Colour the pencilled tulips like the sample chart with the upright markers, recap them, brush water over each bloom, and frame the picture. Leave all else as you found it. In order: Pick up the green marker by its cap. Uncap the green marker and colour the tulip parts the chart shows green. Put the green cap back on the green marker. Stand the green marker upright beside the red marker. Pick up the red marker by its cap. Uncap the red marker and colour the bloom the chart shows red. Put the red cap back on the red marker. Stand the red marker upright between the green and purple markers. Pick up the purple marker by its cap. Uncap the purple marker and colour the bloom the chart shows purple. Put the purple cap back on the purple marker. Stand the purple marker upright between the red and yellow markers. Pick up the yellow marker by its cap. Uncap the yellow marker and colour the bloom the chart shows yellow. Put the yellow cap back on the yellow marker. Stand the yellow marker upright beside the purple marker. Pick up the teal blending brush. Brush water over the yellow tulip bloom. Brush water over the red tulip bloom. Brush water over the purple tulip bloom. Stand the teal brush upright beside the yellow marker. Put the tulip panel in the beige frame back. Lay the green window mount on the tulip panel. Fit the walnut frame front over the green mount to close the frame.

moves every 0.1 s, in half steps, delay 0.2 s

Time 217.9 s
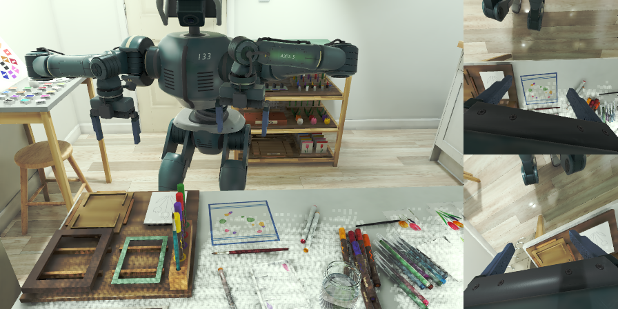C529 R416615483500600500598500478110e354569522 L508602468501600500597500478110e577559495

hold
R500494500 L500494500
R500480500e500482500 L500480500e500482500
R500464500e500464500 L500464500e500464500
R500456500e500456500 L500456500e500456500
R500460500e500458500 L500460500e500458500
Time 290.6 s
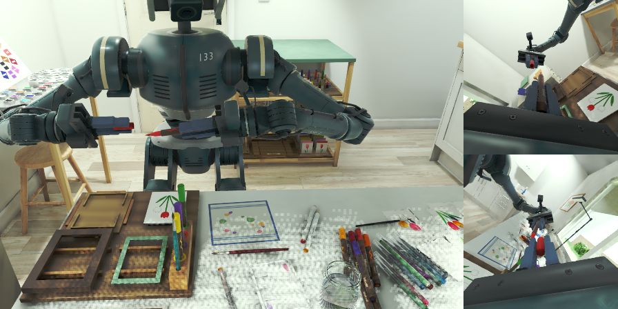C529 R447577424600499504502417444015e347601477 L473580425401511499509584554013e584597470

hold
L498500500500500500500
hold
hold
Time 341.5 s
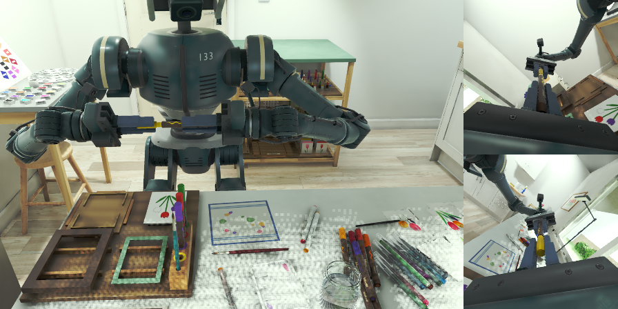C529 R458576425600500504502418443015e358611470 L474577425400501497499582557013e583601473

R395502495 L488516508495506483500
R396502498498500498500 L479526514492510468500
R415502497 L472536519488512457500
R439500498 L469542524486514450500
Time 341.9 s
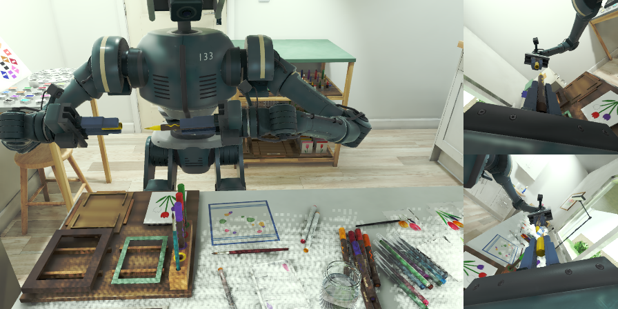C529 R438577424600501503502418443015e350609480 L472579426400509499508583554013e583600471

R468500498 L469546524486516446500
L469546522487516444500
L469546522485516444500
L471544523484516446500
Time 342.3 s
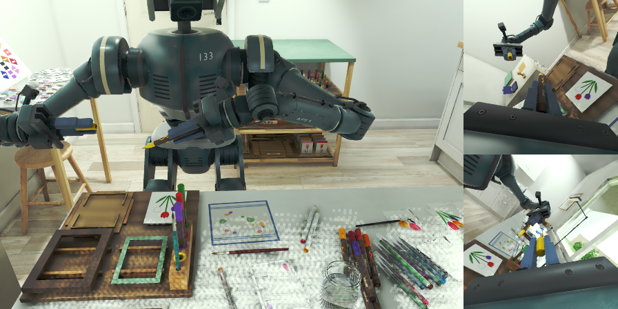C529 R427577424600500504502417444015e347607486 L466589431411545508544579543013e580589460

L473544521486516446500
L475542522486516446500
L475540522486516446500e411436445
L474540519486516446500
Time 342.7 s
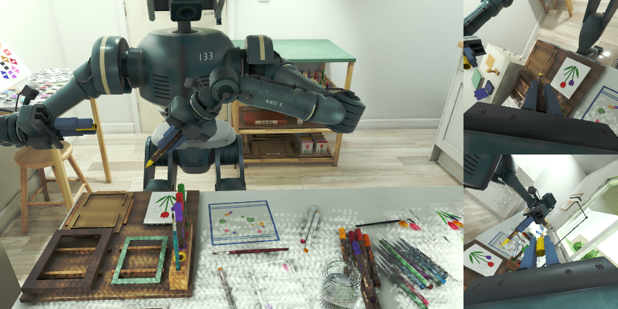C529 R427577424600500504502417444015e347607485 L460598436438578510577558528013e567578446

L476538520486516446500
L478538520486516448500
L480540518487516453500
L483542513489512461500
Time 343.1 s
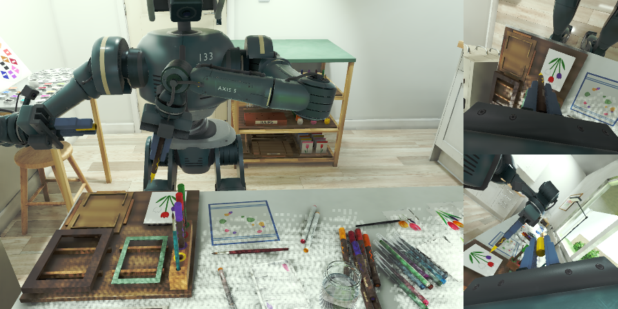C529 R427577424600500504502417444015e347608485 L455607440475597506596524513013e546565436

L488548508493508476500
L495550505496504489500
L500540502
L500526500
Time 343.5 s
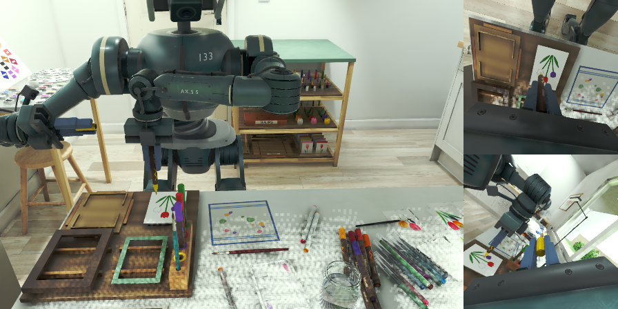C529 R427577424600500504502417444015e347608485 L452617442499600500600501504013e527561433

L498514500
hold
hold
hold
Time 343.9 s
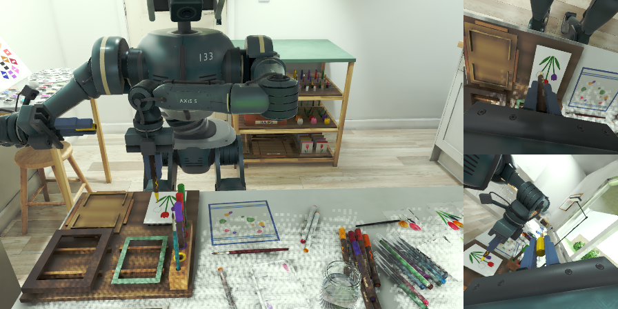C529 R427577424600500504502417444015e347608485 L451622442500600500600500504013e526564433

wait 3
L502506498
L503514496
L501514496
L501508496
L500508498
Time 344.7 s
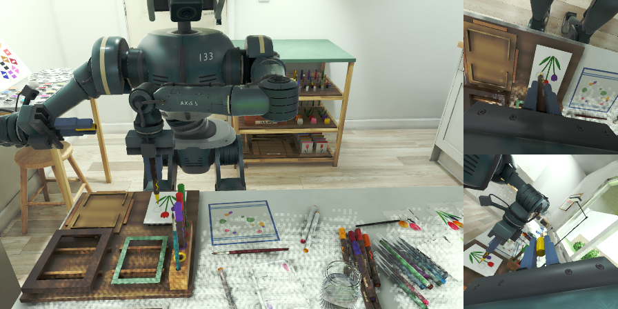C529 R427577424600500504502417444015e347608485 L452624442500600500600500504013e526565433

L500508498
L494506499
L488504498
L489504494
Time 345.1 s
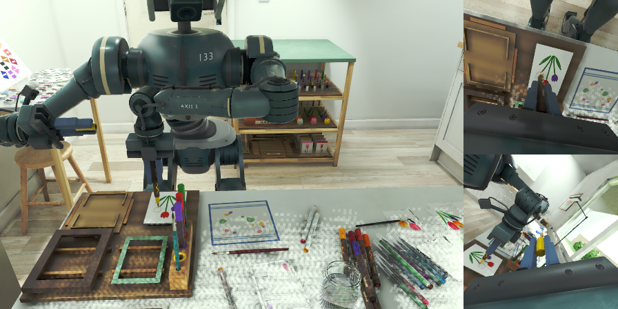C529 R427577424600500504502417444015e347608485 L452625442500600500600500504013e527566433

L492504490
L494504489
L495504487
L497504485
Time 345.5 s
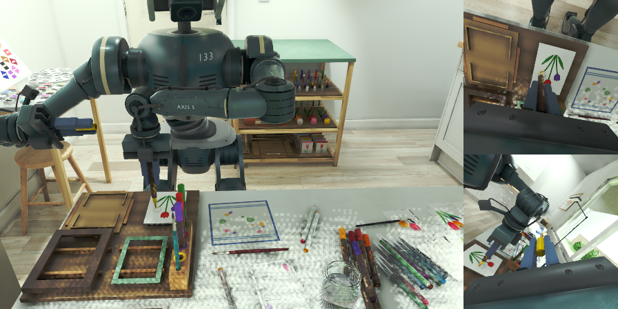C529 R427577424600500504502417444015e347608485 L450625440500600501600500504013e525566433

L499504485
L500504488
L500504488
L503502495
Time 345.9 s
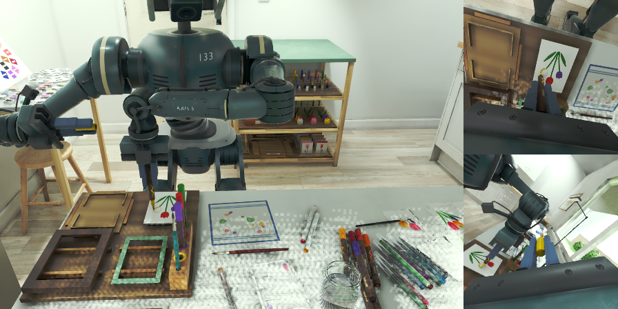C529 R427577424600500504502417444015e347608485 L449625438500600501600500504013e524566433

L504502503
L507502507
L507502505500500498500
L506502501
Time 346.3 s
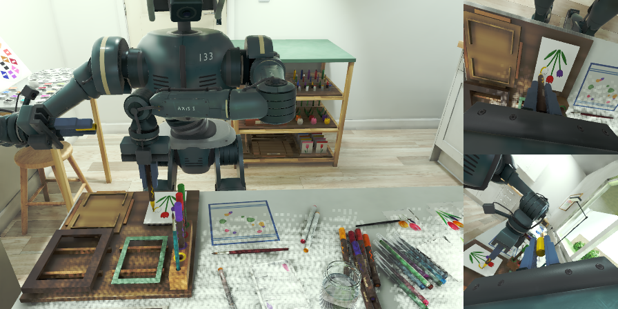C529 R427577424600500504502417444015e347608485 L450625437499600500600501504013e525566433

L507504495
L506504491e502492500
R500500500 L502504488e500492500
L502502492
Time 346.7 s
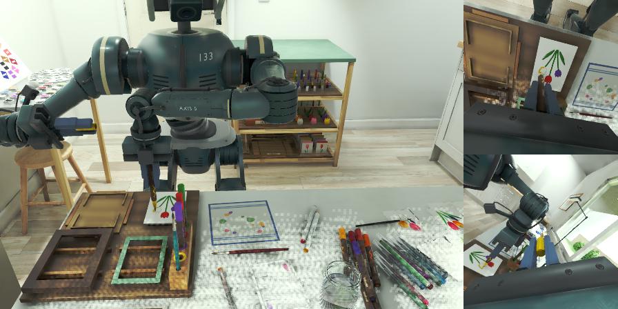C529 R427577424600500504502417444015e347608485 L451625437499600500600501504013e526566433

L504502499
L505502505
L504502509
L507502507
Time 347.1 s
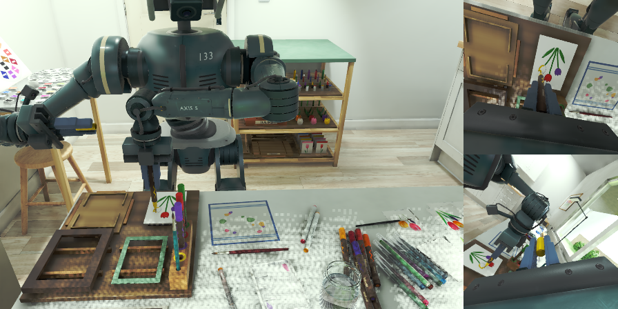C529 R427577424600500504502417444015e347607486 L451625436500600500600500504013e526565433

L507502504
L507504497
L503504495
L504502493
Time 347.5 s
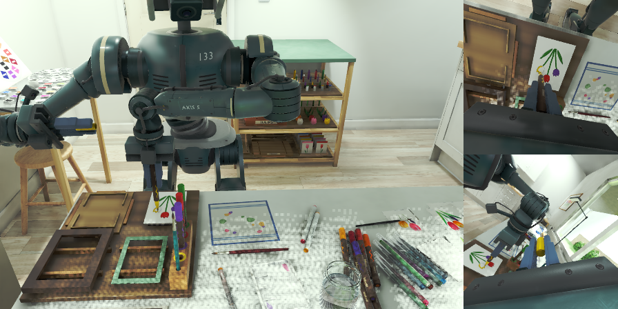C529 R427577424600500504502417444015e347607486 L452625437500600500600500504013e528565433

L505502495
L504502499
L501502506
L502502511
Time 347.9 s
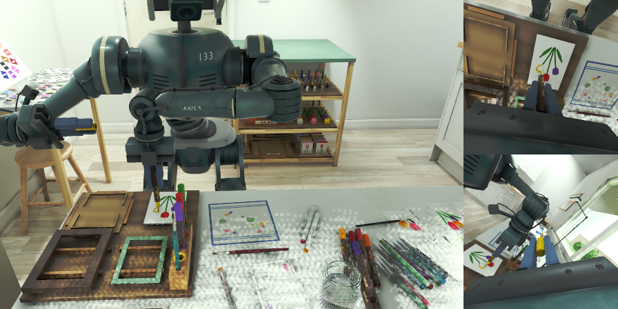C529 R427577424600500504502417444015e347607486 L453625436500600500600500504013e528565433

L504502513
L504502513
L504502513
L501502515
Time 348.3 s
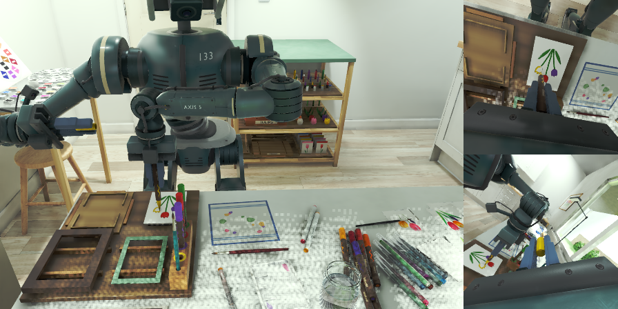C529 R427577424600500504502417444015e347607486 L454625438500600499600500504013e528565433

L500502512
L496502511
L492502509
L488502508
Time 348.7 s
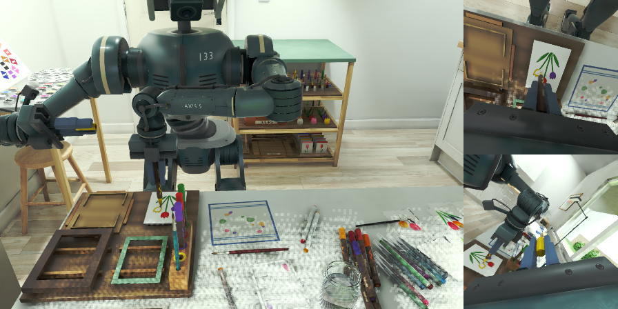C529 R427577424600500504502417444015e347607486 L454625441500600499600500504013e529565433

L487502505
L489502502
L494504499
hold
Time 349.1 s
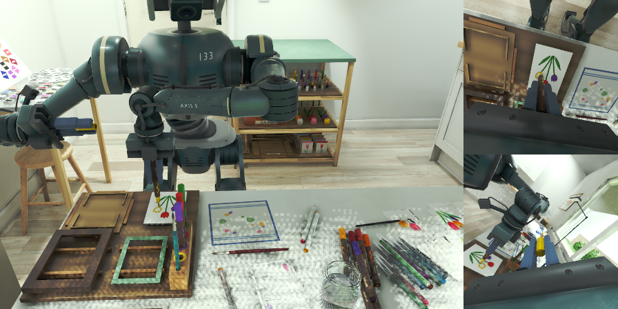C529 R427577424600500504502417444015e347607486 L452625442501600500600499504013e526565433

hold
L495504493
L492504488
L491504484
L493504482
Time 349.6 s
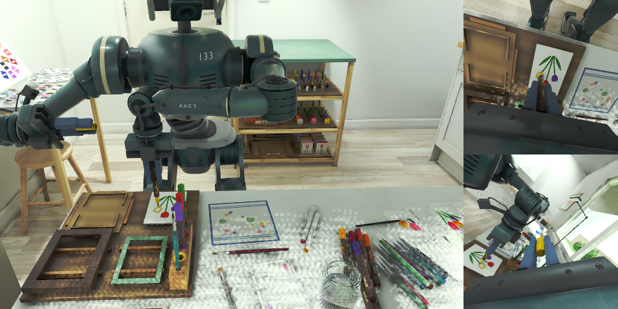C529 R427577424600500504502417444015e347607486 L451625442501600501600499504013e525565433

L497504485
L502504488
L508502491
L512502492
